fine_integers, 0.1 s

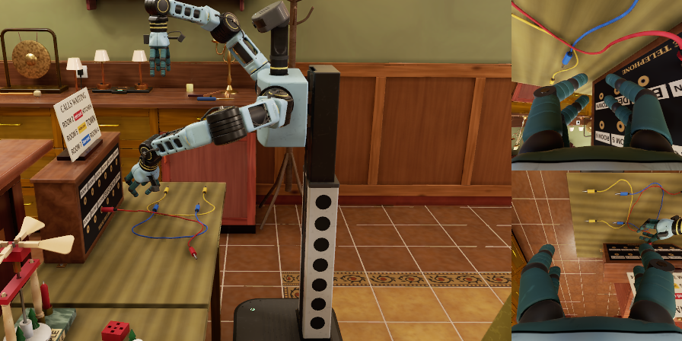R 471 -54 479, 0 0 -100, 0 100 0, 112, tips 19 -66 131, 19 66 131, -19 66 131, -19 -66 131. L 521 188 120, 33 -52 -79, 84 54 0, 23, tips 18 20 131, 19 -20 131, -19 -19 131, -19 19 131. Base. Camera 165 1859 749, -2 -95 -32, -100 2 1
47123,-5370,47854,8,-31406,44,11170,1857,-6584,13116,1857,6568,13122,-1857,6568,13122,-1857,-6568,13122,52057,18777,12047,12139,22151,-4149,2327,1843,1969,13085,1857,-1978,13058,-1857,-1933,13104,-1857,1933,13131,0,0,0

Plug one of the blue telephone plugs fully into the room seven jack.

47151,-5389,47834,11,-31389,43,11170,1857,-6583,13116,1857,6567,13123,-1857,6567,13123,-1857,-6567,13123,50651,15349,11274,15567,20322,-5361,2324,1905,2018,13004,1857,-2022,13028,-1857,-1908,13125,-1857,1907,13108,6,2,-2
